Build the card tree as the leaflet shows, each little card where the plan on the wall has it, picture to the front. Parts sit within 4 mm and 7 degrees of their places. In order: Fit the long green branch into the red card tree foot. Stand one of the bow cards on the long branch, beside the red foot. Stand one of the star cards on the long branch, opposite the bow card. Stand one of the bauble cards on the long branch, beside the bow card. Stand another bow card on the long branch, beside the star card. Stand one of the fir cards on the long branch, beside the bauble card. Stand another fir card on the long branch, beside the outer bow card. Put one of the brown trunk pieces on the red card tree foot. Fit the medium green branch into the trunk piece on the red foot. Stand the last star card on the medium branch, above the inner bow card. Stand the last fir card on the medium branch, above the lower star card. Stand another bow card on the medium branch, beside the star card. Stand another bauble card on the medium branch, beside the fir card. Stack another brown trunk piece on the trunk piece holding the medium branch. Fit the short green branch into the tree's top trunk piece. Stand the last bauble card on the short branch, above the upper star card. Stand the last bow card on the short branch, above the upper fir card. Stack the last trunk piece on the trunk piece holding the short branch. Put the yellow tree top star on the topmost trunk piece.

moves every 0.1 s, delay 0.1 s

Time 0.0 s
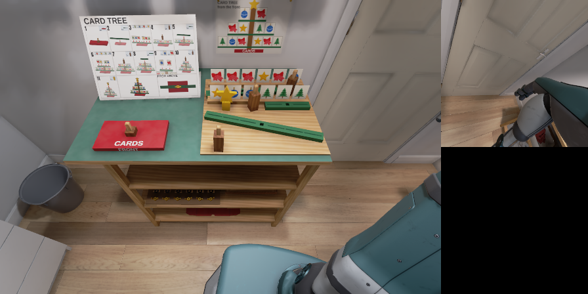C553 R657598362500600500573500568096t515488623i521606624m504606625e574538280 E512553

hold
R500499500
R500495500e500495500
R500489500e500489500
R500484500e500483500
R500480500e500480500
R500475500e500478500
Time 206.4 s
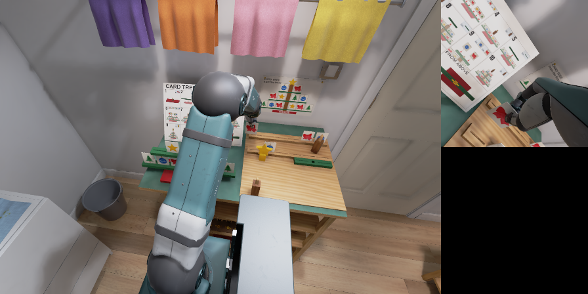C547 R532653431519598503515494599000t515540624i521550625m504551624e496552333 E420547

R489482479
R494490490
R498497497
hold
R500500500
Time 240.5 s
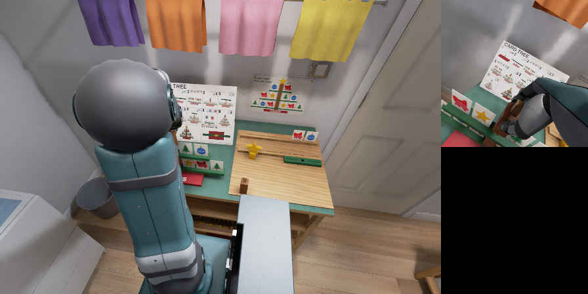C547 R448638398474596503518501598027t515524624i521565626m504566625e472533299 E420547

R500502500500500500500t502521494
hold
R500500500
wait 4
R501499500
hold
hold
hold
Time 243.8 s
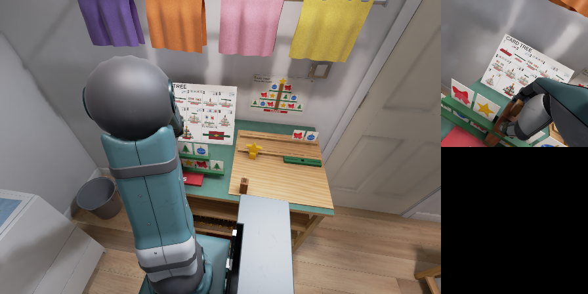C547 R448646398474596504518501598033t516521625i521569626m504569625e471534305 E420547

Rt499497500i500506500
Rm500501500
Ri500499500
R500498500t500501500
R500486500
R501472501
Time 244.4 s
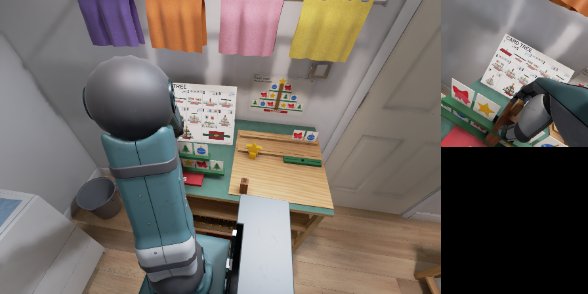C547 R448646398474596503518501598047t515516625i521577625m504577625e471534305 E420547

R509463504500500498500
R519466510500501497500
R531487517501501495500
R540510522501501493500
R544524524500500492500
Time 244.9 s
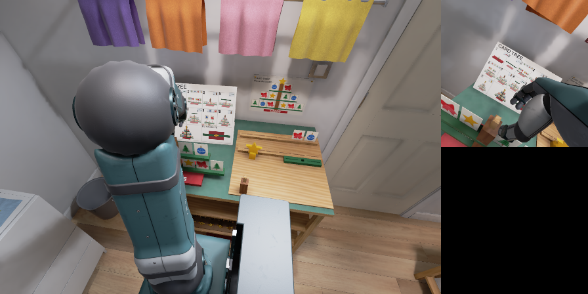C547 R455632402478597505519500598046t515516625i521577625m504577625e473532298 E420547

R545527524500500492500
R545529522500500492500
R545529522501500492500
R545529522500499492500
R543527522500499493500
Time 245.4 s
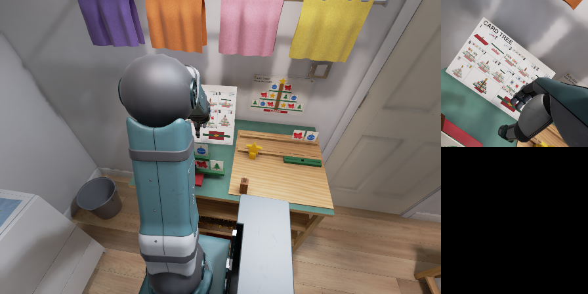C547 R478646414491600504518497598046t515516625i521577625m504577625e477538315 E420547

R536522518500499494500
R528517513500499495500
R516509506
R506503502
R502500500
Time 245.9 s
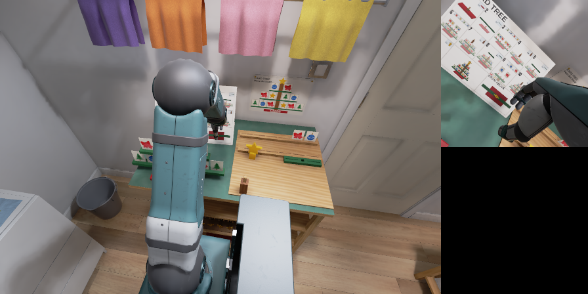C547 R494656422500600503516497599046t515516625i521577625m504577625e482545327 E420547

hold
hold
hold
B498500500
B491500500
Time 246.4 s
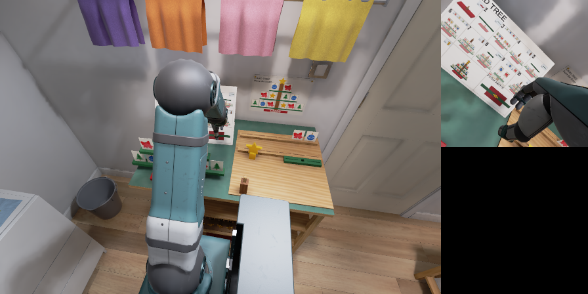C547 R494656422500600503516497599046t515516625i521577625m504577625e483545327 E420547

B482500500
B471500500
B462500501
B453500501
B446500501
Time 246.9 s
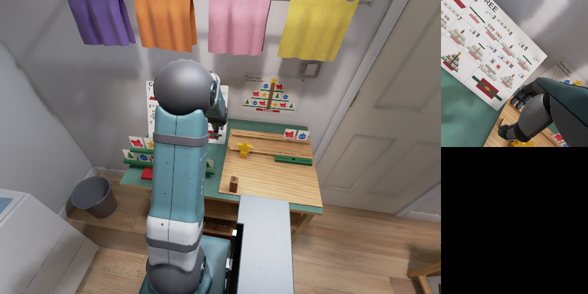C547 R495656422501600503516497599046t515516625i521577625m504577625e483545327 E420547

B440500501
B435500501
B431500501
B429500501
B428500501
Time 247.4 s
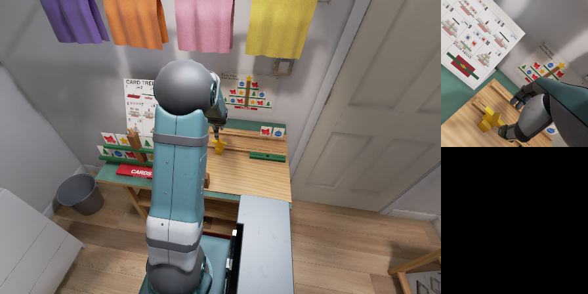C547 R495656422500600503516497599046t515516625i521577625m504577625e483545327 E420547

B429500501
B431500501
B436500500
B441500500
B448500501
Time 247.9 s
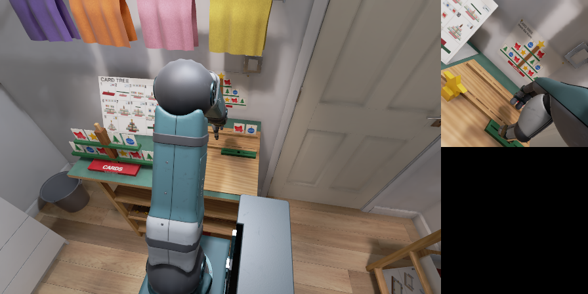C547 R494656422500600503516497599046t515516625i521577625m504577625e479545328 E420547

B455500501
B464500500
B473500500
B483500500
hold
